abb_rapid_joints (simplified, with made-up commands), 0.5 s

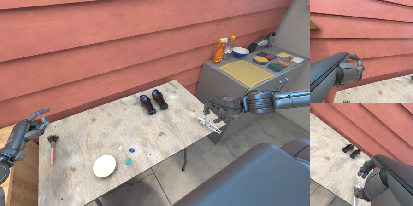R joints -39 94 131 16 -30 75, 400 -529 177, 13 1 -99, 99 4 14, 38, tips 18 26 148, 28 81 149, 7 83 149, -12 48 79, -25 46 71. L joints 15 13 110 41 -48 12, 691 170 212, 45 -61 -65, -84 -4 -54, 0, tips 39 -93 113, 34 -131 144, 7 -48 76, -12 -45 69, -26 -45 65. Torso joints 765. Camera 125 -43 738, 62 -35 -70, -49 -87 0
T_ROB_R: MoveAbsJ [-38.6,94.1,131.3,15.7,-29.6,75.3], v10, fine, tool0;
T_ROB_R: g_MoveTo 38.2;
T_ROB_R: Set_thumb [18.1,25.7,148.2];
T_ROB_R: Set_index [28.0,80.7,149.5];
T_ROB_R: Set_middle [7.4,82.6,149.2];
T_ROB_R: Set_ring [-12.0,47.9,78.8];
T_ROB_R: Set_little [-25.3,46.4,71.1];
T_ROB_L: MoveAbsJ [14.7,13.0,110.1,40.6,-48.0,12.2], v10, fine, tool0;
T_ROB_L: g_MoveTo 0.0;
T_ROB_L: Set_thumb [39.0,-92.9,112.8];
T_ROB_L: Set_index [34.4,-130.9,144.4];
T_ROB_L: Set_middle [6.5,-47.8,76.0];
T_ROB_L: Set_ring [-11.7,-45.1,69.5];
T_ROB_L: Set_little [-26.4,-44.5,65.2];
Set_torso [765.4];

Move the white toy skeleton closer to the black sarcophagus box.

T_ROB_R: MoveAbsJ [-36.7,85.6,122.5,15.6,-20.2,65.6], v100, fine, tool0;
T_ROB_R: g_MoveTo 26.5;
T_ROB_R: Set_thumb [18.1,32.1,148.3];
T_ROB_R: Set_index [28.0,78.4,149.5];
T_ROB_R: Set_middle [7.4,78.5,149.2];
T_ROB_R: Set_ring [-12.0,48.0,78.2];
T_ROB_R: Set_little [-24.3,46.5,71.1];
T_ROB_L: MoveAbsJ [23.5,6.5,96.5,52.2,-56.3,-20.3], v200, fine, tool0;
T_ROB_L: Set_thumb [39.6,-92.4,113.4];
T_ROB_L: Set_index [34.7,-131.2,144.2];
T_ROB_L: Set_middle [6.4,-47.8,76.5];
T_ROB_L: Set_ring [-11.8,-45.2,69.3];
T_ROB_L: Set_little [-26.2,-44.5,65.2];
